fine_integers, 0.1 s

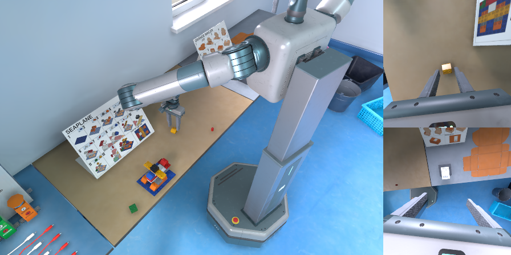R 414 -439 550, 0 0 -100, 0 -100 0, 128. L 424 314 43, 0 0 -100, 93 38 0, 47. Base. Camera -468 846 1168, 54 -40 -74, -59 -80 0
41424,-43871,54969,-31395,19,34,12800,42393,31367,4284,17513,26082,33,4739,0,0,0

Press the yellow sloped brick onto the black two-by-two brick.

41412,-43864,54971,-31404,19,14,12800,42458,31480,1916,16921,26481,25,4739,4,-15,-2
